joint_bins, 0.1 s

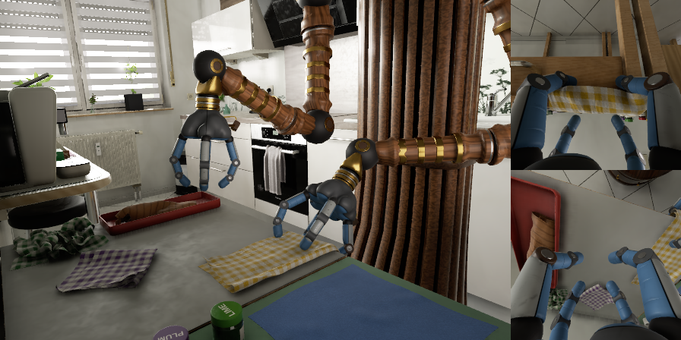R joints -57 14 52 114 -12 -114 -61, 603 -144 887, 14 0 -99, 50 86 7, 69, tips 0 -45 179, 45 0 179, 0 44 179, -45 0 179. L joints -61 -28 13 115 -38 -58 18, 497 96 753, 77 0 -64, -45 71 -54, 102, tips 0 62 179, 60 0 178, 0 -60 178, -60 0 178. Torso joints 433. Base. Camera 1007 630 1100, -58 -79 -22, -80 60 -5

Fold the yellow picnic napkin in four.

128 128 128 128 128 128 128 90 128 128 128 128 128 128 128 128 128 128 128 128 128 127 128 129 128 127 127 94 128 126 128 126 128 128 128 129 128 130 128 128 128 128 128 128
